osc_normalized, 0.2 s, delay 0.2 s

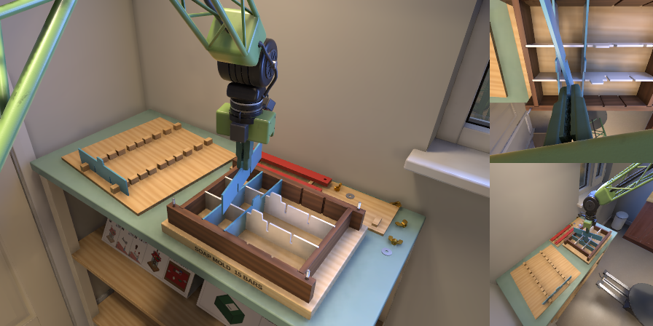R 908 -81 168, -1 1 -100, -6 -100 0, 3. Base. Camera 256 -281 632, 80 24 -55, 31 -95 3

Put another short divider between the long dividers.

[-0.035, -0.184, -0.128, 0.011, -0.002, -0.132, 1.00, 0.000, 0.000, 0.000]
